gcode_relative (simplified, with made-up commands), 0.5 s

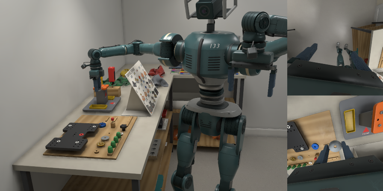R 216 -629 185, 0 0 -100, -90 -43 0, 41. L 476 325 392, 0 0 -100, 0 -100 0, 110. Base. Camera 1353 554 673, -76 -56 -32, -58 81 -4

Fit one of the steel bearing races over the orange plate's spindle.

T1 G91 G1 X-85.3 Y-75.9 Z30.0 A0.2 B-0.2 C0.0 S23.9
